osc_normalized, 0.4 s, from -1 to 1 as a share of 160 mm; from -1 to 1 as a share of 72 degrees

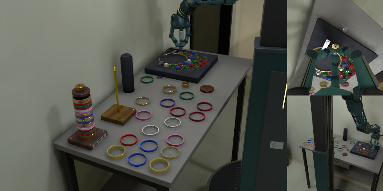R 305 452 76, 1 0 -100, -23 -97 0, 11, tips 0 -14 152, 12 7 152, -12 7 152. Base. Camera -1338 158 739, 83 25 -49, 26 -96 -5

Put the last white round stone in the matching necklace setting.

[-0.001, -0.006, -0.132, 0.003, 0.006, 0.000, 1.00, 0.000, 0.000, 0.000, 0.000, 0.000, 0.000, 0.000, 0.000, 0.000, 0.000, 0.000, 0.000]
